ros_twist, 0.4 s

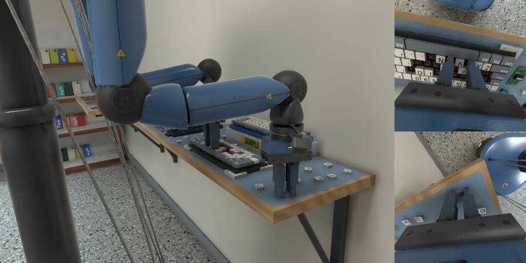R 365 -281 16, 0 0 -100, -95 31 0, 17. L 367 46 42, 0 0 -100, 0 100 0, 27. Base. Camera -61 -722 319, 43 87 -26, 89 -45 -6

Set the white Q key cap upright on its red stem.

right_twist: {linear: {x: 0.005, y: 0.042, z: 0.072}, angular: {x: -0.01, y: 0.02, z: -0.13}}
right_gripper: {position: 0.014}
left_twist: {linear: {x: 0.000, y: 0.040, z: 0.013}, angular: {x: -0.02, y: -0.01, z: -0.02}}
left_gripper: {position: 0.028}
cmd_vel: {linear: {x: 0.000, y: 0.000}, angular: {z: 0.000}}
